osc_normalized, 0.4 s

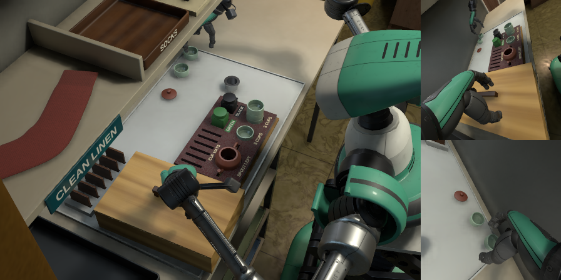R 692 -317 889, 0 1 -100, 86 51 1, 68, tips 15 5 125, 24 88 126, 7 88 125, -10 40 66, -22 39 60. L 467 293 957, 0 0 -100, -43 90 0, 62, tips 15 -8 124, 24 -85 126, 6 -85 125, -10 -40 66, -21 -40 59. Base. Camera 202 840 1866, 24 -61 -76, -93 -36 0

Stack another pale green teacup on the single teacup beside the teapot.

[0.190, -0.140, -0.132, -0.009, -0.009, -0.129, -0.43, 0.000, 0.000, 0.000, 0.000, 0.000, 0.000, 0.000, 0.000, 0.000, 0.000, 0.000, 0.000, 0.000, 0.000, 0.000, 0.000, 0.000, 0.000, 0.000, 0.000, 0.000, -0.29, 0.000, 0.000, 0.000, 0.000, 0.000, 0.000, 0.000, 0.000, 0.000, 0.000, 0.000, 0.000, 0.000, 0.000, 0.000, 0.000, 0.000, 0.000]
